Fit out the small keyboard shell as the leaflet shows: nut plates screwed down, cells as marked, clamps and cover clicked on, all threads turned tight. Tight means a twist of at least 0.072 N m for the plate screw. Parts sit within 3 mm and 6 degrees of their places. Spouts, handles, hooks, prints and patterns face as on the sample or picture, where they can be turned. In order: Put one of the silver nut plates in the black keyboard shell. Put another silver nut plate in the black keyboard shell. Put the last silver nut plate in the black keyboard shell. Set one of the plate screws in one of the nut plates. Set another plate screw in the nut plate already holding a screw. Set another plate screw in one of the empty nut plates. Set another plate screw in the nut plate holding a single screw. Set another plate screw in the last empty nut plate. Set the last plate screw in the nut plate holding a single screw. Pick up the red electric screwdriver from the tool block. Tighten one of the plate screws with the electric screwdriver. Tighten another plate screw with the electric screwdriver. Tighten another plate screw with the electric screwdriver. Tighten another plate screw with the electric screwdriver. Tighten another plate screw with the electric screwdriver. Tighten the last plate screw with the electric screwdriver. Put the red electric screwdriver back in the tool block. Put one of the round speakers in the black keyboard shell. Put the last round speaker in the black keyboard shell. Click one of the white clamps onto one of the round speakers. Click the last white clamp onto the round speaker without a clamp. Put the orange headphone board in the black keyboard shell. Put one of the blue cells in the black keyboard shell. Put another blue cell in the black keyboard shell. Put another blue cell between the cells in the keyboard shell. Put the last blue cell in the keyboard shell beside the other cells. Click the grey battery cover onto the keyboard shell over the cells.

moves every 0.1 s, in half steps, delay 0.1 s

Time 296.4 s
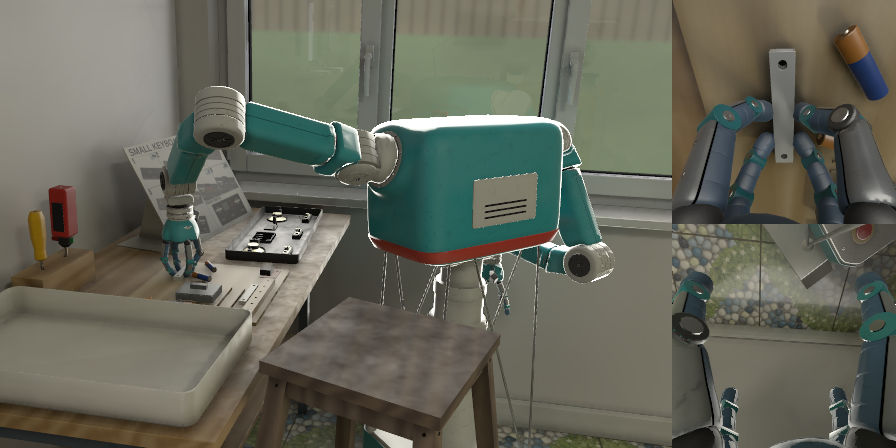C516 R612682675500600496438503578126t500427623i572500623m500572623r428500623e657629620 L412631601500600500582500558024t500518624i519500624m500481624r481500624e444537551

Lt500473481i464500472m500536472r535500472
Lt500475483m500534474r534500474
Li465500474
hold
hold
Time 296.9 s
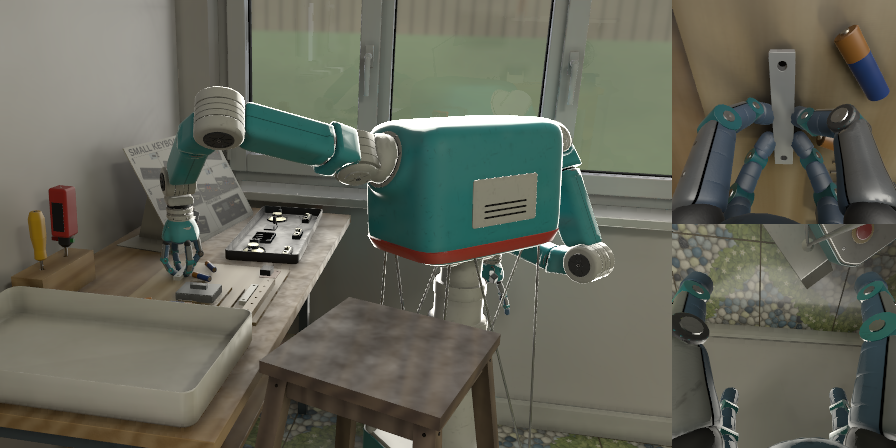C516 R612682675500600496438503578126t500427623i572500623m500572623r428500623e657629620 L412631601500600500582500558019t500515622i517500622m500483622r484500622e443537551

L500482500
L500462502
L503436506
L507424515
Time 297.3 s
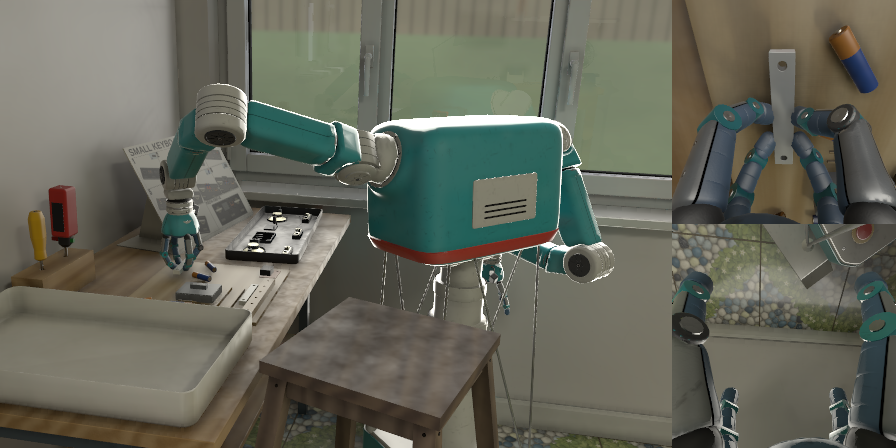C516 R612682675500600496438503578126t500427623i572500623m500572623r428500623e657629620 L412626601500600500582500558019t500515622i517500622m500483622r484500622e444536550

L518440548
L530468582
L538488601
L540496605
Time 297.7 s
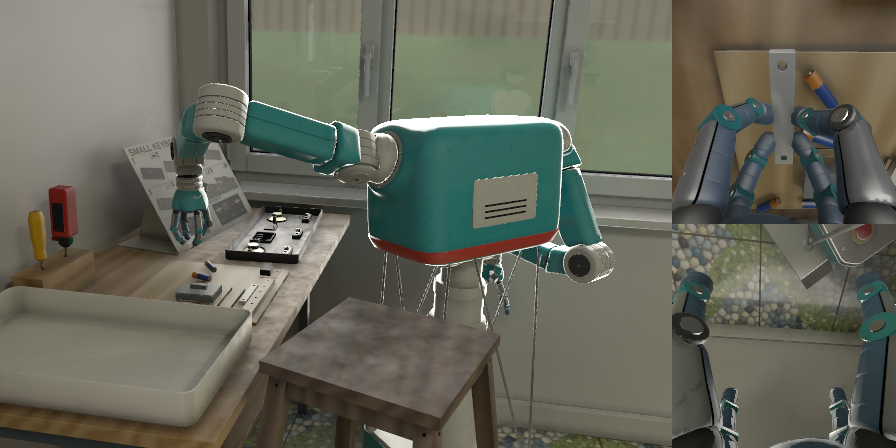C516 R612682675500600496438503578126t500427623i572500623m500572623r428500623e657629620 L416616614500600500582500558019t500515622i517500622m500483622r484500622e444535551

L543500606500498500500e460536572
L541502607
L541498607
L542500602500498500500
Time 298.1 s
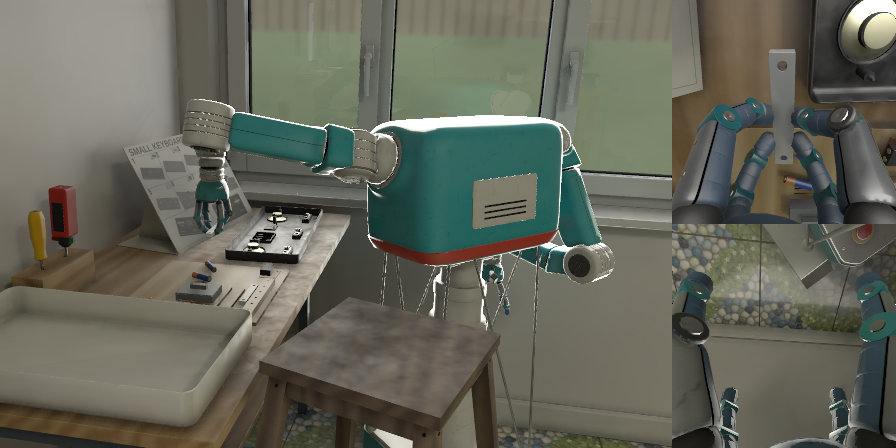C516 R612682675500600496438503578126t500427623i572500623m500572623r428500623e657629620 L426616640500600500581500559019t500515622i517500622m500483622r484500622e434545571

L540500603
L540502605
L540500603
L540500605500498500500
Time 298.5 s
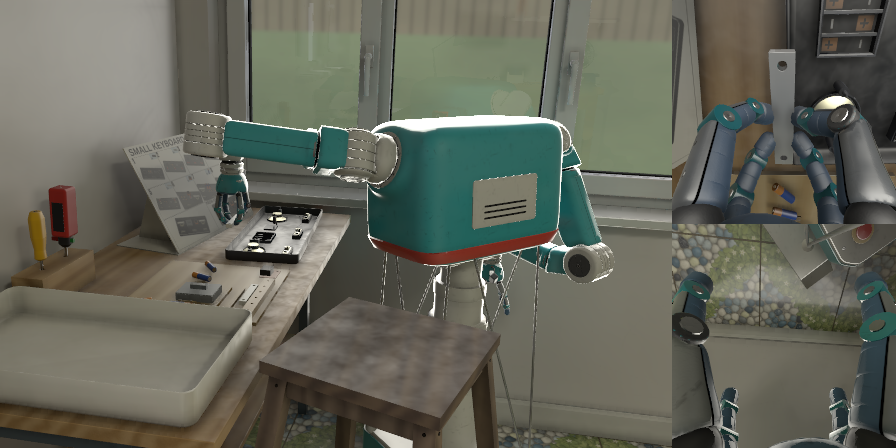C516 R612682675500600496438503578126t500427623i572500623m500572623r428500623e657629620 L434617660500600500581500559019t500515622i517500622m500483622r484500622e431550587

L540500605e512520605
L540500603e520516604
L542500604e530512602
L542502602
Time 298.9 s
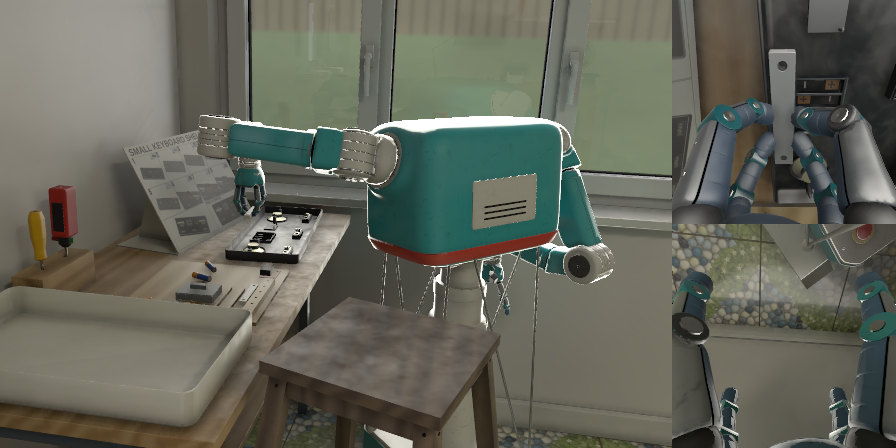C516 R612682675500600496438503578126t500427623i572500623m500572623r428500623e657629620 L443618683500600499580500560019t500515622i517500622m500483622r484500622e434555610

L540498605502498500500
L540504601
L537498599502498502500
L536498593t500477484i465499473m501534473
